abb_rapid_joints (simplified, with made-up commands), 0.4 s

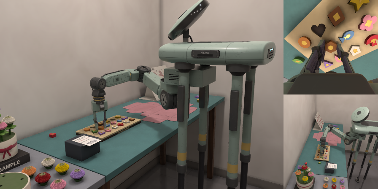R joints 36 105 -85 120 105 -87 121, 597 181 845, 0 -1 -100, -59 -81 0, 34. Torso joints 589. Base. Camera -382 1212 1331, 54 -81 -22, -83 -55 -2
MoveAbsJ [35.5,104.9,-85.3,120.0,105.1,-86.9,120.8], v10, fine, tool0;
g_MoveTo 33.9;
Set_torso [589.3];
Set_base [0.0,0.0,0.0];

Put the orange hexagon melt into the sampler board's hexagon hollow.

MoveAbsJ [35.5,104.4,-85.6,119.9,104.7,-86.6,120.7], v10, fine, tool0;
g_MoveTo 29.5;
Set_base [0.1,-0.1,0.0];
